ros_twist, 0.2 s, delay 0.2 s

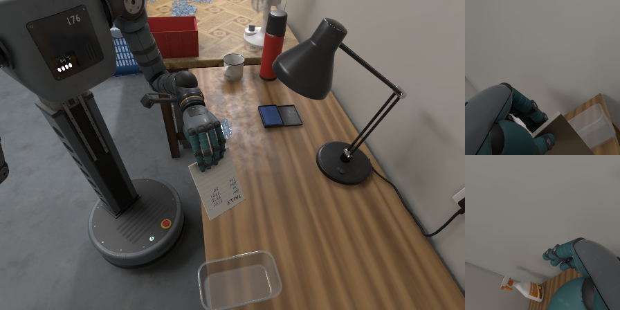R 389 -323 334, 70 71 8, 71 -68 -17, 96, tips 15 -12 123, 21 106 124, 4 106 125, -13 107 122, -28 104 102. L 446 28 177, 56 -36 -74, -60 44 -67, 0, tips 17 -42 122, 21 -58 126, 5 -56 125, -13 -52 121, -28 -53 109. Camera 703 -243 652, -35 54 -76, 81 59 4

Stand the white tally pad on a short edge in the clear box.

right_twist: {linear: {x: -0.001, y: -0.001, z: 0.000}, angular: {x: 0.00, y: 0.00, z: 0.00}}
right_gripper: {position: 0.096}
right_thumb: {thumb_x: 0.000, thumb_y: 0.000, thumb_z: 0.000}
right_index: {index_x: 0.000, index_y: 0.000, index_z: 0.000}
right_middle: {middle_x: 0.000, middle_y: 0.000, middle_z: 0.000}
right_ring: {ring_x: 0.000, ring_y: 0.000, ring_z: 0.000}
right_little: {little_x: 0.000, little_y: 0.000, little_z: 0.000}
left_twist: {linear: {x: 0.166, y: -0.128, z: 0.085}, angular: {x: 0.25, y: 0.39, z: -0.29}}
left_gripper: {position: 0.000}
left_thumb: {thumb_x: 0.000, thumb_y: 0.000, thumb_z: 0.000}
left_index: {index_x: 0.000, index_y: 0.000, index_z: 0.000}
left_middle: {middle_x: 0.000, middle_y: 0.000, middle_z: 0.000}
left_ring: {ring_x: 0.000, ring_y: 0.000, ring_z: 0.000}
left_little: {little_x: 0.000, little_y: 0.000, little_z: 0.000}
